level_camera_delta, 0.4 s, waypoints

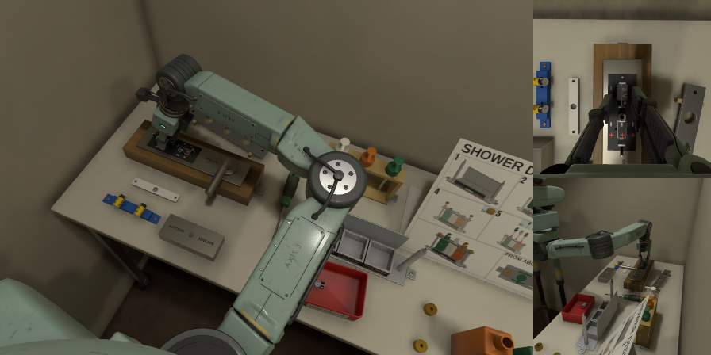R -206 715 541, -29 95 12, 37 0 93, 30. Base. Camera 797, 6 85 52, 100 -7 0

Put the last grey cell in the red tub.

R500500500500499499470 B500500500
